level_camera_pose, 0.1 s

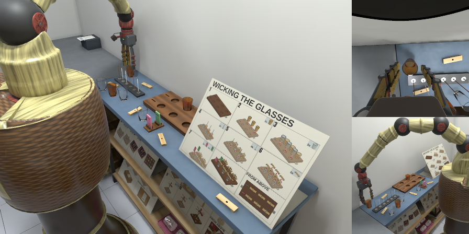R -263 587 1399, -1 100 0, 61 0 -79, 65. Camera 666, 0 57 82, 100 -1 0
R434647600499600500561500421065

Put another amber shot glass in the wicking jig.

R434650600499600500561501421065
